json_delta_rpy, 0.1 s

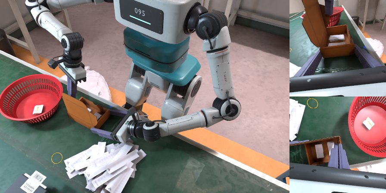R 441 -141 114, 25 -6 -97, -20 -98 1, 1. L 410 -13 21, 13 -93 -36, -99 -14 1, 103. Base. Camera 797 526 881, -53 -41 -74, -61 79 -1

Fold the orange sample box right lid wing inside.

{"right": {"position": {"x": 1.3, "y": 3.5, "z": 0.4}, "rotation": {"roll": 0.0, "pitch": 0.0, "yaw": -6.5}, "grip": 0.00}, "left": {"grip": 0.77}}
